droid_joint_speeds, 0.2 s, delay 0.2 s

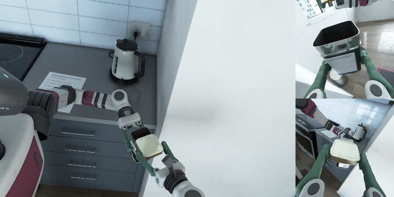R joints 66 -6 37 -94 99 -83, 445 148 1161, -50 84 -21, 86 51 0, 80. L joints -6 55 99 -58 56 -77, 408 254 1046, 48 -82 -31, -86 -51 0, 73. Torso joints 805. Camera 357 -281 1807, 7 72 -69, 99 3 13

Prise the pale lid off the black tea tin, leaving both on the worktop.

[0.00, 0.00, 0.01, 0.00, 0.00, 0.00, 0.29, -0.56, 0.44, -0.34, 1.00, -0.02, -0.87, 0.36, 0.000]
